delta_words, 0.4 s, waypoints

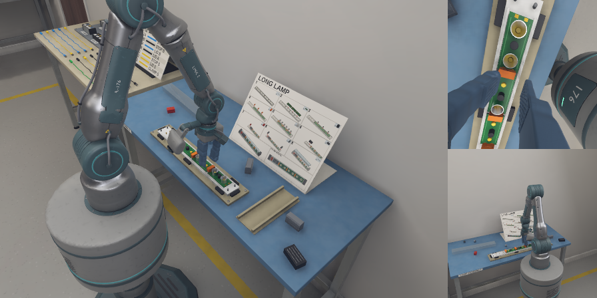R -65 775 859, -9 99 -7, -77 -12 -63, 35. Base. Camera 853, 1 64 77, 100 -1 0

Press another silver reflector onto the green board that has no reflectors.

R away 1 tipaway 0 B494606500
